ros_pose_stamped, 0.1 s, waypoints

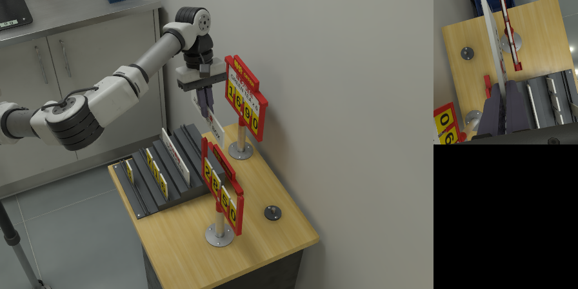R 781 -53 354, 9 -36 -93, -97 -26 1, 4. Camera 623 -1024 1288, 13 67 -73, 99 -17 1
pose: {position: {x: 0.7805, y: -0.0530, z: 0.3540}, orientation: {x: 0.780, y: -0.597, z: 0.147, w: 0.116}}
gripper: {position: 0.0041}

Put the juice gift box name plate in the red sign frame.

pose: {position: {x: 0.7856, y: -0.1060, z: 0.3509}, orientation: {x: 0.786, y: -0.588, z: 0.154, w: 0.115}}
gripper: {position: 0.0000}
